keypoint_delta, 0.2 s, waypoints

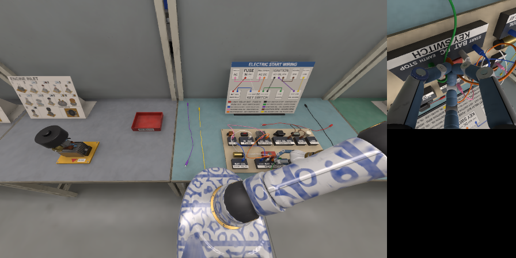R 472 695 278, -38 86 33, -66 -51 55, 1, tips 0 -8 146, 7 5 143, -8 5 144. Base. Head 0 55. Camera 770, 0 82 57, 100 0 0

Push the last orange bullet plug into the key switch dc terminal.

R500502500498498501504503496t500500500i488494492m512497494 B500500500
